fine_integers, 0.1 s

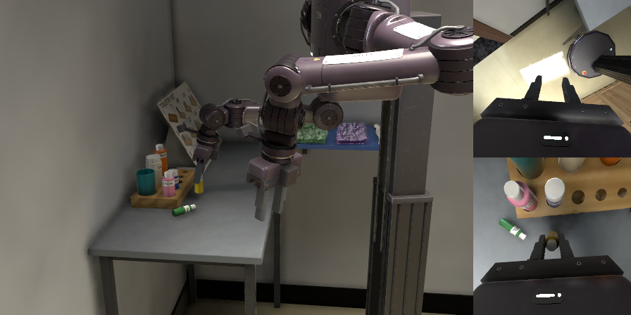R 450 -257 78, 25 -6 -97, -23 -97 0, 26. L 306 360 233, 11 -13 -98, -76 -65 0, 41. Base. Camera 440 1358 688, -7 -94 -32, -100 8 -2
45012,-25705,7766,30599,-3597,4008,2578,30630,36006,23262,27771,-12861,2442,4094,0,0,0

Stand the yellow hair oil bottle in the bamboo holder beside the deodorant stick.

44994,-27581,8827,30618,-3590,4011,1929,30616,36007,23267,27771,-12860,2441,4094,-4,-1,-1
